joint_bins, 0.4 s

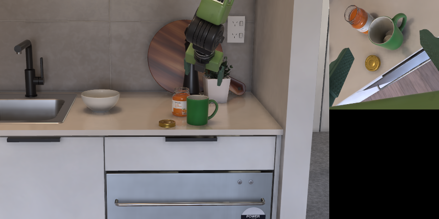R joints 3 48 112 -84 46 -7, 832 -211 191, 13 -73 -68, -96 8 -26, 104. Torso joints 860. Base. Camera 529 1573 540, 23 -94 -25, -97 -24 1

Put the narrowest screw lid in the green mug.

128 128 128 127 128 128 255 128 128 128 128
